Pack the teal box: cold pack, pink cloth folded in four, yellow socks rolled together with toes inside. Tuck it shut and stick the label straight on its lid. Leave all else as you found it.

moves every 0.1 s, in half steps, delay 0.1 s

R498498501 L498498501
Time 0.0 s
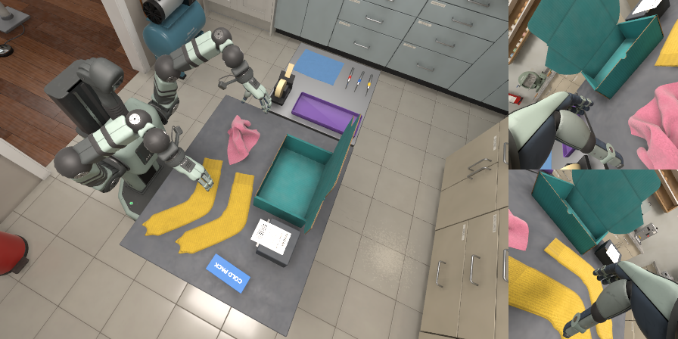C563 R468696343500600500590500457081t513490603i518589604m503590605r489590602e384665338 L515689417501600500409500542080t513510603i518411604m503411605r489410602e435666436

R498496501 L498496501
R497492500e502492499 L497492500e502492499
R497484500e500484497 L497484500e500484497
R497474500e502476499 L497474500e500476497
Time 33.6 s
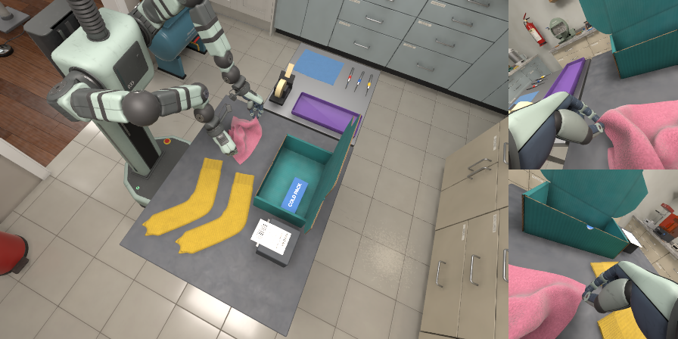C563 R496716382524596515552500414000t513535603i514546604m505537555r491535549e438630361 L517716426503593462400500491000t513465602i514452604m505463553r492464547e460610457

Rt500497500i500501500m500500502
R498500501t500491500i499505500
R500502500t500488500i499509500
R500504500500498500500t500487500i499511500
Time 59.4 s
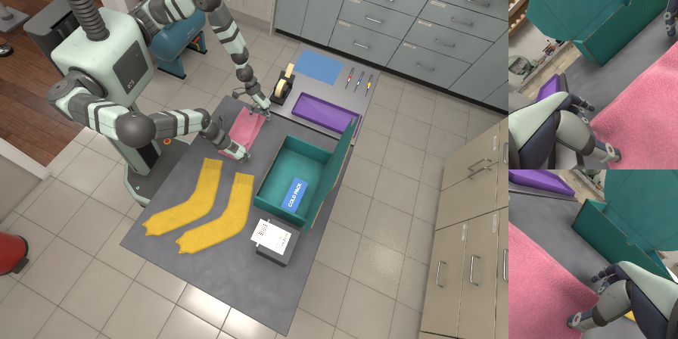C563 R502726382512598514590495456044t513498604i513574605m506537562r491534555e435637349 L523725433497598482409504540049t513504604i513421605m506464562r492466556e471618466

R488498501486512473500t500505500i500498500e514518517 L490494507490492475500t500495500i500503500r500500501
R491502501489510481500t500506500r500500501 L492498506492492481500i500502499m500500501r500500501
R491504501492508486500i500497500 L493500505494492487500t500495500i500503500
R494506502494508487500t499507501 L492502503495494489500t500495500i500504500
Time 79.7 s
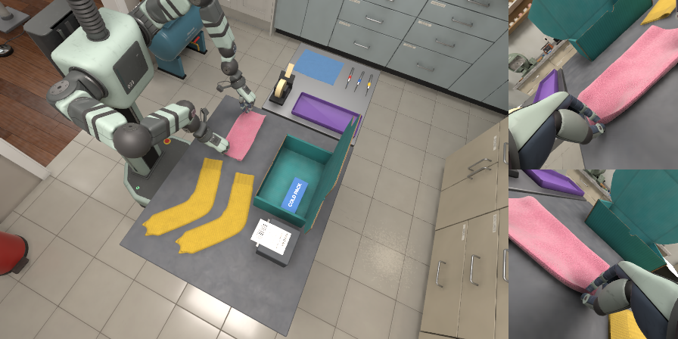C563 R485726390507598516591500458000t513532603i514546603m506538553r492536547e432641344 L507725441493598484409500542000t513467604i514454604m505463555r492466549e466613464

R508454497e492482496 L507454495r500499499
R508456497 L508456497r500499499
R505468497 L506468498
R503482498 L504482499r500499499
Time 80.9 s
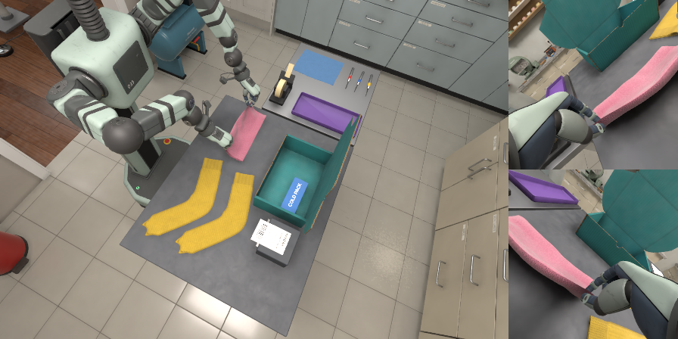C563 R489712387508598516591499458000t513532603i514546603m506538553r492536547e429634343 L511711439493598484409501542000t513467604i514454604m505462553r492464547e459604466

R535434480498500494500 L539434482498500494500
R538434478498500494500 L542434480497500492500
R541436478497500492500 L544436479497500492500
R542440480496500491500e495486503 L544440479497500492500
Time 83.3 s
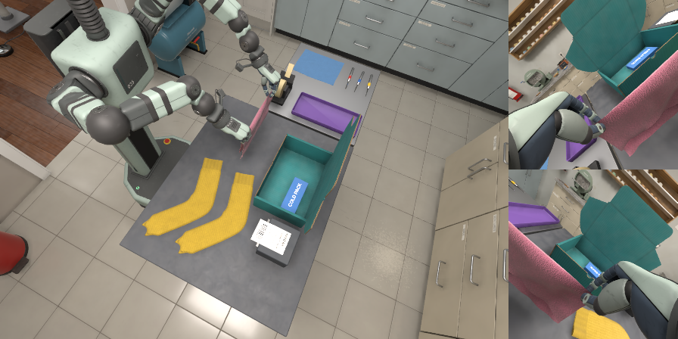C563 R505688379517598511590490458000t513532603i514546604m506538553r492536547e425624343 L529687431502598480410511541000t513467604i514454604m505462553r492464547e454599467

hold
hold
hold
hold
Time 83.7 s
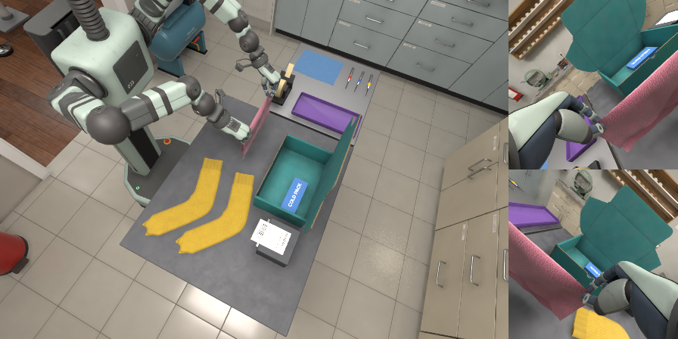C563 R505688379517598511590490458000t513532603i514546604m506538553r492536547e425624343 L529687431502598480410511541000t513467604i514454604m505462553r492464547e454599467

hold
hold
hold
hold
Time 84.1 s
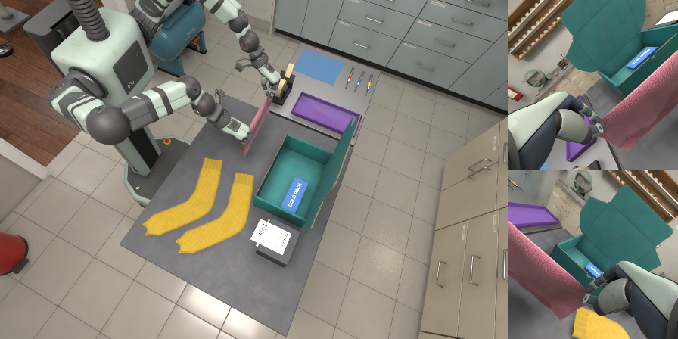C563 R505688379517598511590490458000t513532603i514546604m506538553r492536547e425624343 L529687431502598480410511541000t513467604i514454604m505462553r492464547e454599467

hold
hold
hold
hold
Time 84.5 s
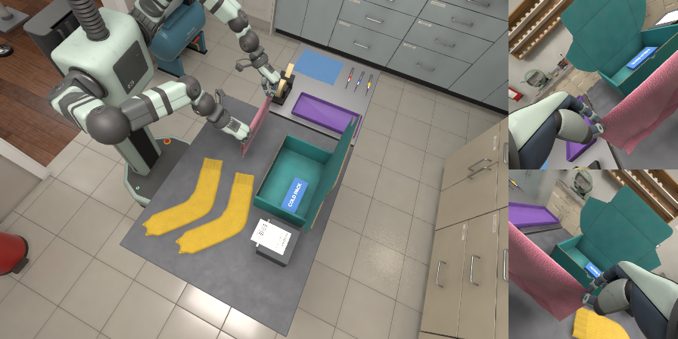C563 R505688379517598511590490458000t513532603i514546604m506538553r492536547e425624343 L529687431502598480410511541000t513467604i514454604m505462553r492464547e454599467

hold
hold
hold
hold
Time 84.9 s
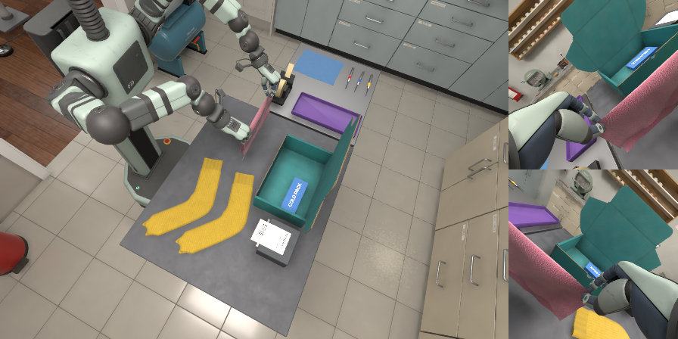C563 R505688379517598511590490458000t513532603i514546604m506538553r492536547e425624343 L529687431502598480410511541000t513467604i514454604m505462553r492464547e454599467

R481502508501500502500 L481502508501500502500
R463504516502500503500 L463504516502500503500
R442508526503500505500 L442506526503500505500
R428510533502500506500 L428510533503500508500
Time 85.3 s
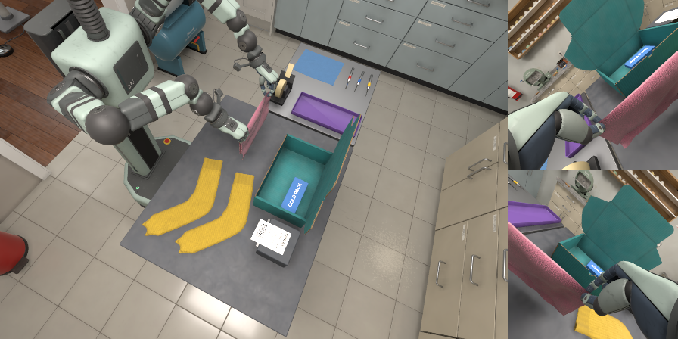C563 R502689381515598512590491458000t513532603i514546604m506538553r492536547e424623343 L526688432501598480409509541000t513467604i514454604m505462553r492464547e452597468

R420514536503500508500 L420514536504500509500
R422516535504500509500 L422516535504500509500
R441524527504500509500e497486510 L441524527503500508500
R464536518504500509500e504496509 L464534515503500508500
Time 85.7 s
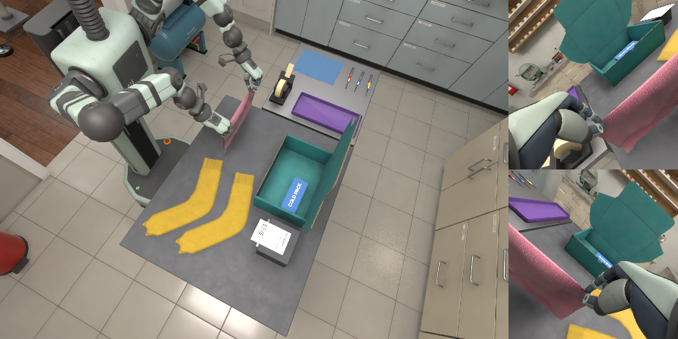C563 R486692388510598515591497458000t513532603i514546604m506538553r492536547e422621343 L510691440495598483409503542000t513467604i514454604m505462553r492464547e445592470

R498546501503500508500e514518502 L498548501504502509500
R528554488503500508500e521540492 L528554488503502508500
R544554479503500508500 L545554481502500506500
R547552477502500506500 L548550478503500505500
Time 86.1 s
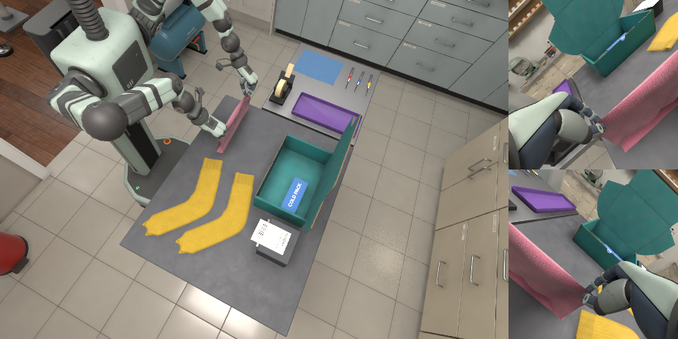C563 R484701389505598517591503458000t513532603i514546604m506538553r492536547e425623344 L508700440490598485409497542000t513467604i514454604m505462553r492464547e451596469

R546546478503500505500 L546546478503500505500
R544544479502500503500 L544544479503500505500
R542542480502500503500 L542544480
R541542481 L541542481501500502500
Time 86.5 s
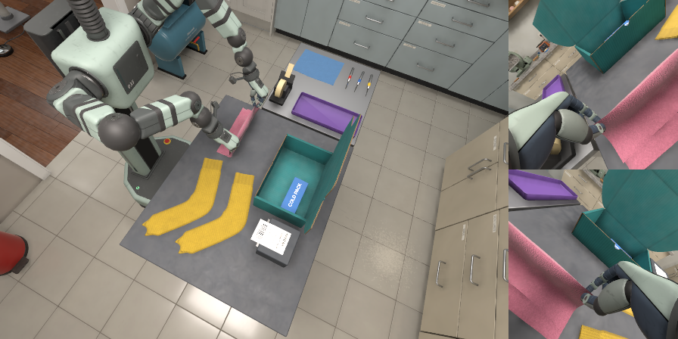C563 R495712384500598519590508458000t513532603i514546604m506538553r492536547e429632343 L519711436485598488410492542000t513467604i514454604m505462553r492464547e462607465

R540540484501500502500 L539540482
R537540484 L535538483501500502500
R531534485501500502500 L531534485
R524528488 L525528487
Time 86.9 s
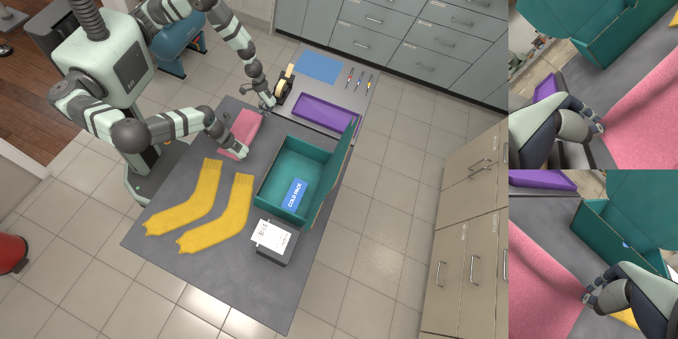C563 R504721380498598520590510458000t513532603i514546604m506538553r492536547e433638345 L527720432484598489410490542000t513467604i514454604m505462553r492464547e469617463

R513514494 L513516494
R502504499
hold
hold
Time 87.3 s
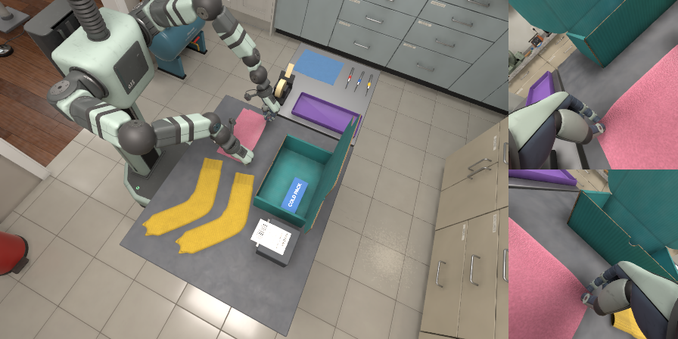C563 R507725378498598520590511458000t513533603i514546604m506538553r492536547e434641347 L531724430484598489410490542000t513467604i514454604m505462553r492464547e472622462

hold
hold
Rt500497501i500502501m500500502r500499502 Lt500501500i500499500m500500502r500501502
Rt499487502i499512502m500498504r500498505 Lt500512501i499488501m500500504r500501504
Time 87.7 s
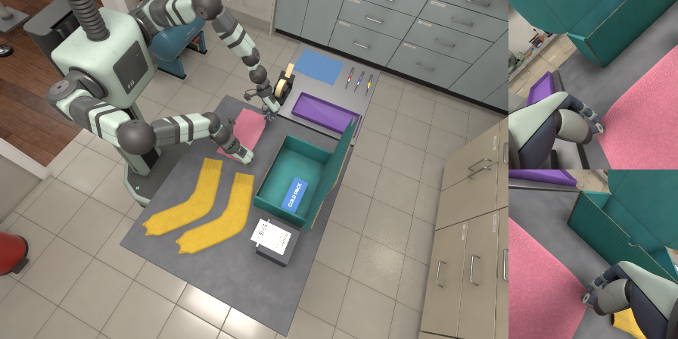C563 R507725378498598520590511458000t513533603i514546604m506538553r492536547e434641347 L531724430484598489410490542000t513467604i514454604m505462553r492464547e472622462

Rt500481502i499519502m500500506r500499506 Lt500520501i499481501m500502507r500503506
Rt500483501i499517501m500500504r500499507 Lt500519501i499482501m500501507r500502506
Rm500500502 Lr500501505
Rm500500504 Lm500500503
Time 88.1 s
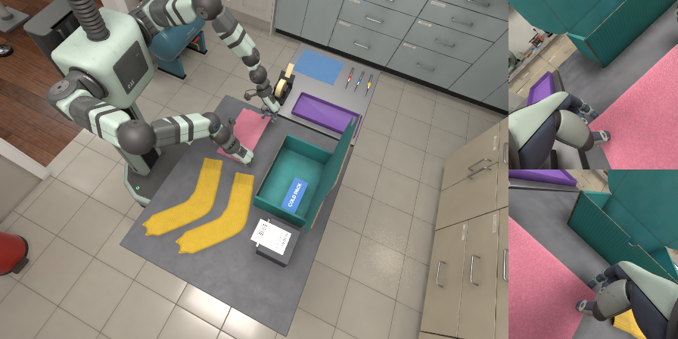C563 R507725378498598520590511458020t513517605i513563606m506537559r492535553e434641347 L531724430484598489410490542020t513483605i513438606m505464559r492467553e472622462

hold
hold
hold
R498496501 L498496501
R498480501 L498480501
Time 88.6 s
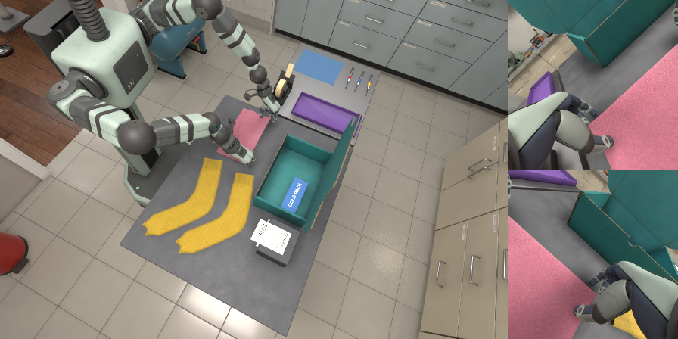C563 R507725378498598520590511458027t513512605i513566606m506537562r492534556e434641347 L531724430484598489410490542027t513488605i513434606m505464562r492467556e472622462

R498460501t500503500i500497500 L497462500t500497500i500502500
R497442500499492498500t500506499i500495499m500500499e488474494 L490446492500508500500t500495499i500503499
R497436502498480497500t500502500i500498500m499500500e484476487 L479440483499520498500t500491499i500508499m500500498r500500498
R498452504497462495500 L464454469498536494500t500499500i500501500m500499500r500499500
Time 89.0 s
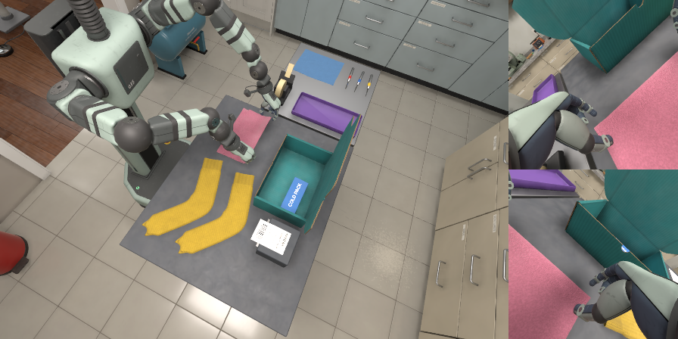C563 R507717378498598520591510460023t513515604i513564605m506537562r492534556e433637346 L530717429483598489411490544024t513486605i513435605m505464562r492467556e469618463

R502476506495448493500i500501500 L452476456499552491500
R503490505495440493500 L446490448499560491500m500500501r500500501
R505496507495438493500 L443496447497562492500
R505496507494438492500 L442496448497562492500
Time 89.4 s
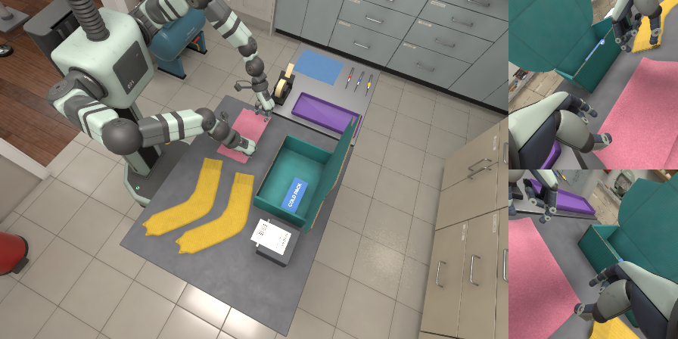C563 R508711379495599516600506493023t513515605i513564605m505537562r492534556e429635342 L522711421486599494430495571022t513484605i513437605m505463562r492466555e466614461

R501496509494440492500 L443496450499560491500
R500494507494440492500 L443494450499560491500
R500494507494438492500 L442496448497562492500
R503496508494438492500 L443496447497562492500
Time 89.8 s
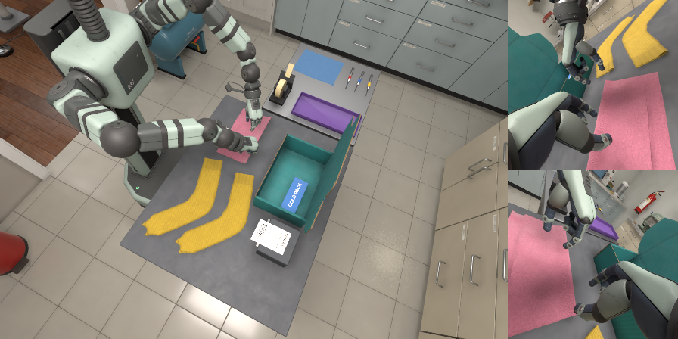C563 R509710380495599509593501537023t513515605i513564605m505537562r492534556e428635341 L510710410490600498468499595022t513485605i513436605m505464562r492466556e465615458

R504498509494438492500 L442496448499562491500
R501498509495438493500 L443496450499562491500
R500496507495440493500 L444496451499558491500
R500496507495450493500 L451496458498550494500e503522483
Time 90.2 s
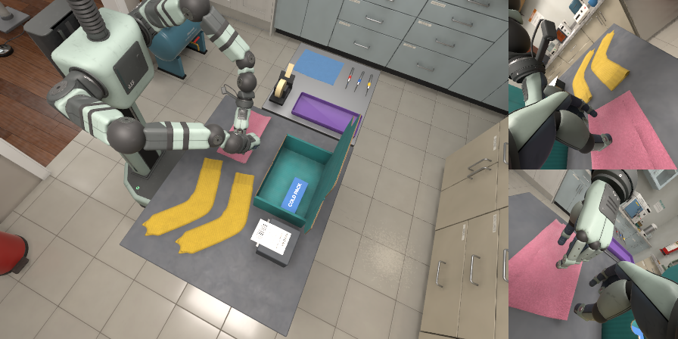C563 R510710381497600503567499574023t513515605i513564605m505537562r492534556e431636345 L498710399496600500514500599022t513485605i513436605m505464562r492466556e464618452

R499496506497462495500 L462496470499538496500e508518494
R498498504498478497500 L480496485499522498500
R498498504
hold
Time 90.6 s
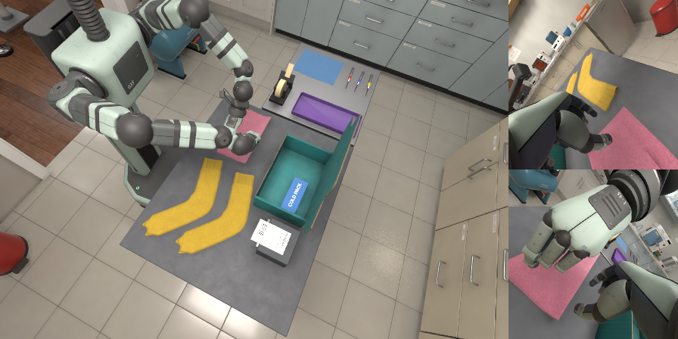C563 R510709382500600500542499591023t513515605i513564605m505537562r492534556e435636350 L490709392500600500542500591022t513485605i513436605m505464562r492466556e463621449

hold
R494510502t500498500i500502500 L497510502
R491524501 L497524502
R487544502i500502500 L495542503
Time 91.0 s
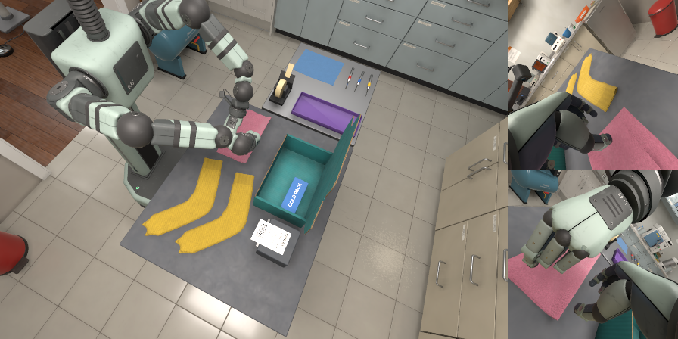C563 R510710382501600500542499591023t513515605i513564605m505537562r492534556e435637350 L490710392500600500542500591022t513485605i513436605m505464562r492466556e464621449

R484554502 L495550503e518534497
R484556502 L495552503e522536504
R487546502 L497544502499500498500e520532503
R492536503 L498536504
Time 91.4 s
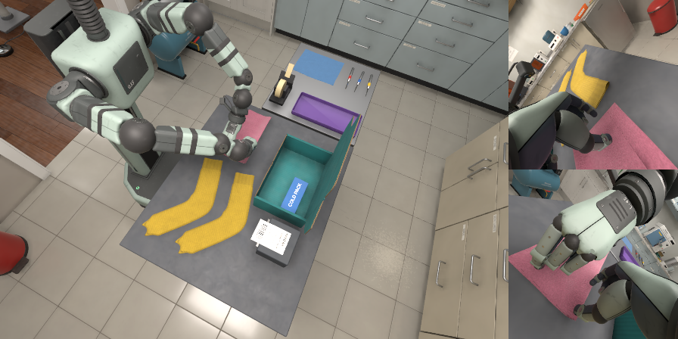C563 R508720382500600501542499591026t513513605i513566605m505537562r492534556e435642348 L490720392499600500542500591022t513485605i513436605m505464562r492466556e466627448

R497528502 L497526502
R498516501 L498516501
R497506502498500501500t500502500i500498500 Lt500498500i500502500
Rt500504500i500497500 L500504503t500495500i500503500
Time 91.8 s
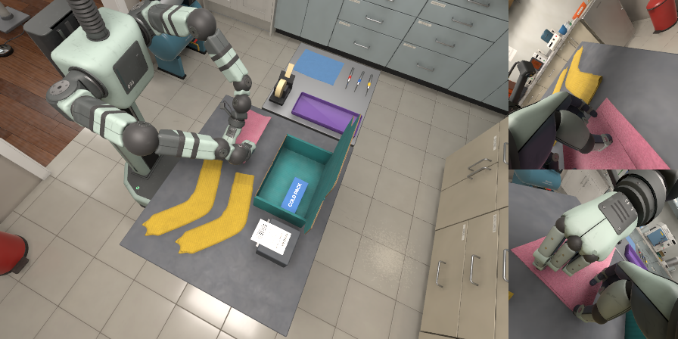C563 R507726383501600500542499591026t513513604i513566605m505537562r492534556e436645348 L490725392500600499542500591022t513485605i513437605m505464562r492466556e468630448

R500506503t501508499i501493499m501500498r500500498 L501504504t500491499i501507499m500500498r500500498
R500506503t501510499i501492499m501500497 Lt500490498i501509498m500500497
R499506506t501510499i501492499r500500497 L499504506t500491498i501508498r500500497
R499506506t501508499m500500497 L499504506t500493499m500500497
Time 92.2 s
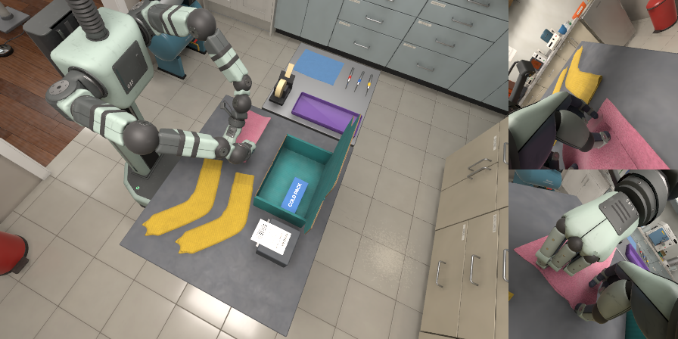C563 R507726383500600499542500591019t513517604i513560605m505537561r492534554e436645349 L490725392501600500542500591014t513479604i513442604m505464561r492466554e468631448

R499506506t501507499i500496499r500500498 L499502506i500503500m500500497r500500498
R499504506t500506499i500496499m500500497r500500498 L499502506i500502500r500500498
R500504507t500505500r500500498 L499502506t501496499i500503500m500500497r500500498
Rt500505500i500497500m500500497r500500498 L499502506t501496499i500503500r500500498
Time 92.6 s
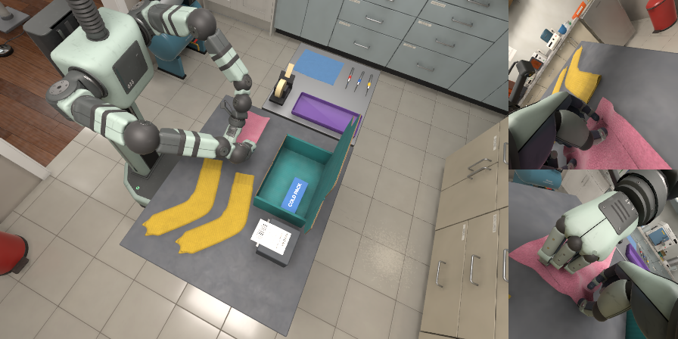C563 R507726383500600499542500591009t513524603i514554604m505537557r492534552e437645349 L490726393501600500542500591006t512474603i514447604m506464557r492466552e468631448

R499504506r500500498 L499502506i500503500m500500498r500500498
R497504507t500504499i500497500m500500498r500501498 L499502506t500497500i500503500m500500498r500499498
R499504508t500504499i500497499m500500498r500501498 Lt500497500i500503500m500499498r500499498
Ri500497500m500501498r500501498 L500502507t500497500i500503500
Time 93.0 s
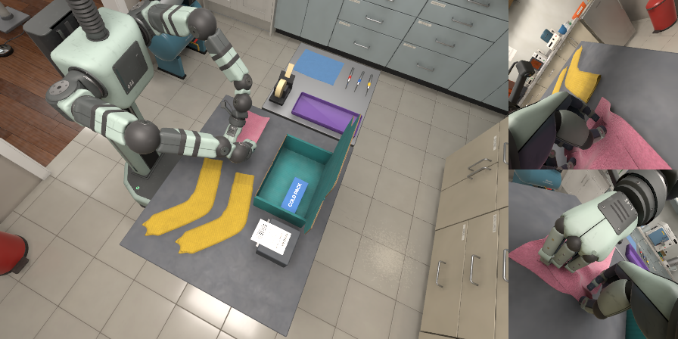C563 R508726384500600500542500591005t513527603i514552604m506537555r492535549e437645350 L490726393500600499542500591002t513471603i513449604m506464554r492466549e469631448

R501504504t501503500 Lt501496499i501504499r500499499
Rt501503500i500498500r500501499 Li501504499r500499499
Ri500498500 Lt501497500
Rt500503500i500498500 Lt500498500r500499499
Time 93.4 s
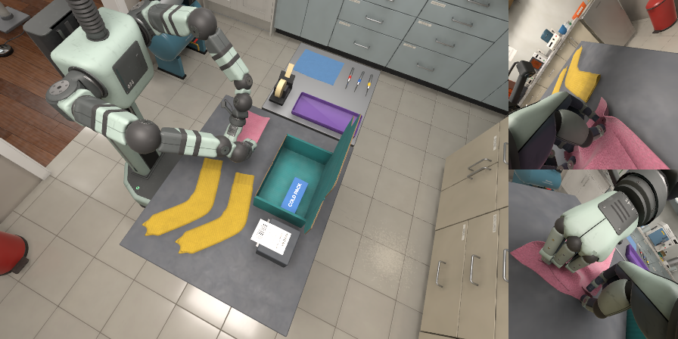C563 R508726385500600500542500591001t513530603i514549604m506538553r492536547e437645350 L491726394500600499542500591000t513468602i514452603m506463553r492464547e469631449

Rt500504500i500497500 Li500502500
Ri500497499 Lt500498500i500503500
Rt500505499i500496499
L500502503t500497499i500504499
Lt500496499
R498502504t501505499i501496499 L500500503
R498494504e499506498 L499492506
R499482506 L500480507i501504499
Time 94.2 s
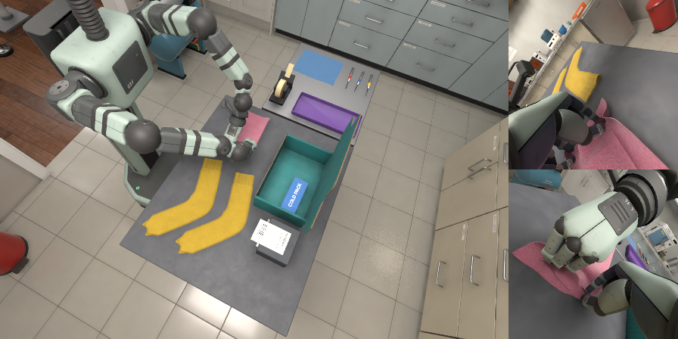C563 R508726385500600500542500591000t513531603i514547604m506538553r492536547e437645350 L491725394500600500542500591000t513467603i514453604m506463553r492464547e469631449

R500462507t500505499i500496499 L500462507
R500448510 L500448510
R499454508 L500454510t500496499
R500468507i501495499 L500468507i500505499
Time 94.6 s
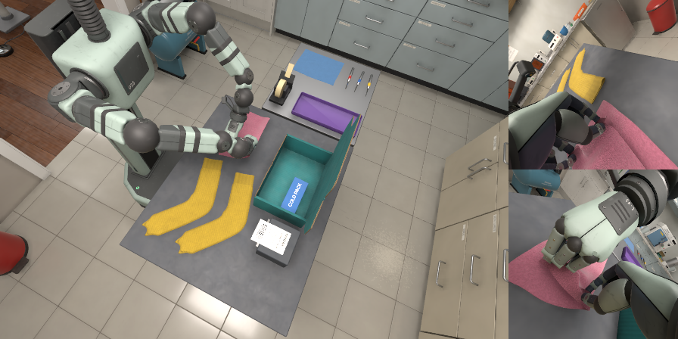C563 R509720386500600500542500591000t513533603i514546604m506538553r492536547e436642350 L491719395500600500542500591000t513467603i514454604m506463553r492464547e467626450

R501484504t501504499 L500484503
R500494503t501505498 Lt500495498
R498498501i501495498 Li501505498
Lt501494498
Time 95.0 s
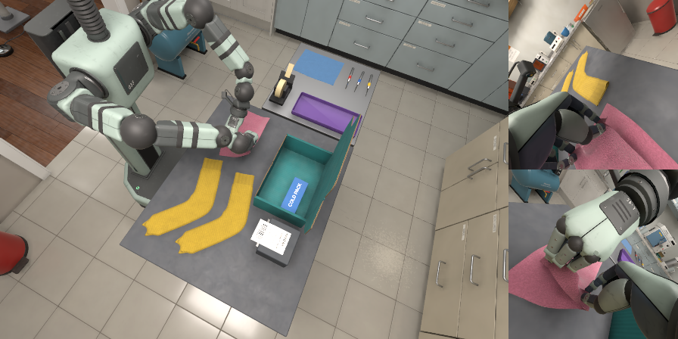C563 R509715387500600500542500591000t513533603i514546605m506538553r492536547e436639350 L492715396500600500542500591000t513467603i514454605m506463553r492464547e466623452

hold
hold
R495506496497500502500 L495506493497500502500
R492516489491500504500 L492514486491500504500
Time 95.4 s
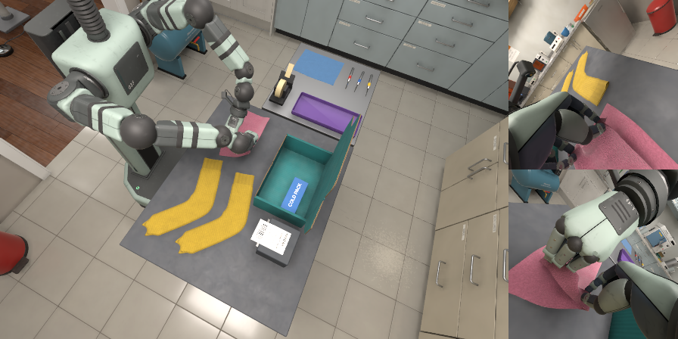C563 R509715387500600500542500591000t513533603i514546604m506538553r492536547e436639350 L491715396500600500542500591000t513467603i514454604m506463553r492464547e466623452

R491524484486500505500 L490524482487500506500
R492530486485500506500 L489530484485500506500
R495530496487500506500 L493530493486500505500
R499526508491500504500 L499526506491500504500
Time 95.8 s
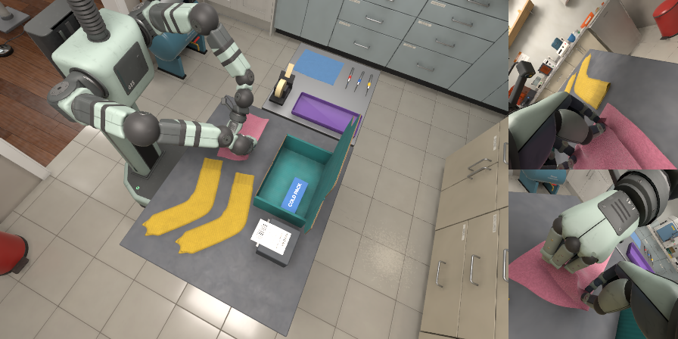C563 R507721383496599490542511590000t513533603i514546604m506538553r492536547e437640353 L490720392496599490542511590000t513467603i514454604m506463553r492464547e470629452

R500516510t500502499i500499499m500500501r500499501 L501516509t500498499i500502499m500500501r500501502
Rt500493501i499508501m500500503r500499504 Lt499508501i499492501m500501504r500502505
Rt499485501i498515501m500497506r500497506 L498500501t500515501i499485501m500501507r500501506
Rt499484501i498515501m500499507r500498506 Lt500516501i499484501m500500505r500501507
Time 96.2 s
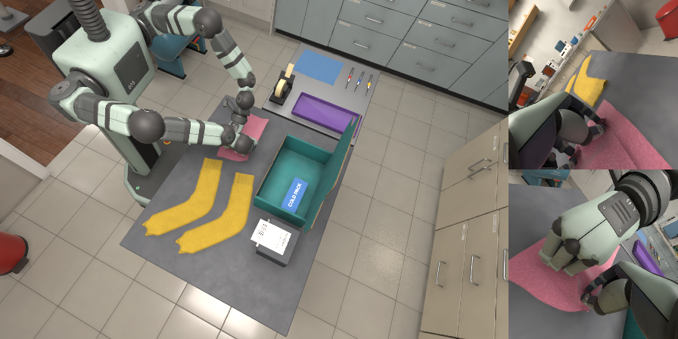C563 R508724384494599487542514590001t513530603i514550605m506538555r492535549e439641356 L490723393494599488542514590001t513470604i513451605m506463555r492465550e472633453

Ri499510500r500499505 Lm500500502
Rm500501504 Li500496500m500500502r500501503
Li500499500m500500503
L497496502
